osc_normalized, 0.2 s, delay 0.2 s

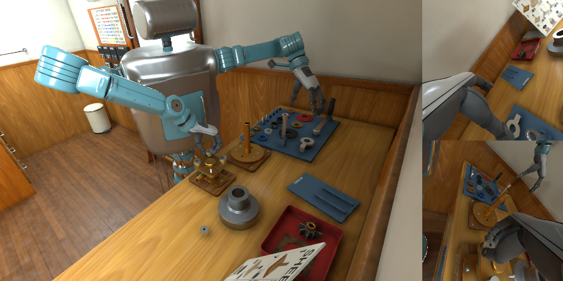R 355 9 941, 0 0 -100, 25 97 0, 17, tips 17 30 124, 24 62 125, 6 61 125. L 444 357 1052, 0 0 -100, -100 0 0, 96, tips 15 12 123, 24 -106 124, 6 -106 125. Base. Camera 959 -231 1397, -78 33 -54, 44 89 -9

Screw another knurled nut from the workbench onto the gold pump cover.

[0.001, 0.000, -0.003, 0.001, -0.002, -0.090, 0.96, 0.003, 0.053, -0.027, -0.008, -0.033, -0.013, -0.004, -0.031, -0.015, 0.000, 0.000, 0.000, 0.000, 0.000, 0.000, -1.00, 0.000, 0.000, 0.000, 0.000, 0.000, 0.000, 0.000, 0.000, 0.000, 0.000, 0.000, 0.000]
